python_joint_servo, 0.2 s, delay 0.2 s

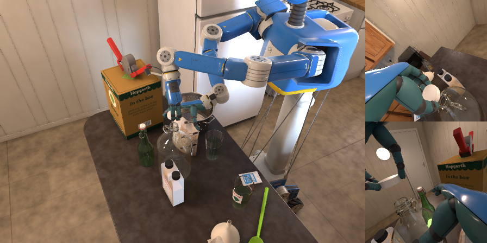R joints 91 7 -93 76 -156 75 -5, 651 218 1155, 60 61 -52, 71 -70 0, 96, tips 15 -36 106, 21 130 107, 4 130 108. L joints 97 42 -84 57 74 -112 121, 687 257 1258, 0 0 -100, 5 -100 0, 36, tips 15 -17 125, 24 -69 126, 6 -68 125. Torso joints 776. Base. Camera 867 1067 2017, -19 -70 -69, -97 26 0
right.servo_j([1.588, 0.116, -1.621, 1.322, -2.724, 1.307, -0.087])
right.gripper.move(0.096)
right.move_thumb(0.015, -0.036, 0.106)
right.move_index(0.021, 0.130, 0.107)
right.move_middle(0.004, 0.130, 0.108)
left.servo_j([1.686, 0.728, -1.472, 1.001, 1.289, -1.948, 2.117])
left.gripper.move(0.036)
left.move_thumb(0.015, -0.017, 0.125)
left.move_index(0.024, -0.069, 0.126)
left.move_middle(0.006, -0.068, 0.125)
torso.move(0.776)
base.move(0.000, 0.000, 0.000)

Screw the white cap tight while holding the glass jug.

right.servo_j([1.590, 0.112, -1.623, 1.315, -2.720, 1.303, -0.086])
right.move_middle(0.004, 0.130, 0.109)
left.servo_j([1.686, 0.729, -1.471, 1.002, 1.288, -1.947, 2.115])
left.gripper.move(0.021)
left.move_thumb(0.014, -0.025, 0.124)
left.move_index(0.024, -0.065, 0.125)
left.move_middle(0.007, -0.065, 0.124)
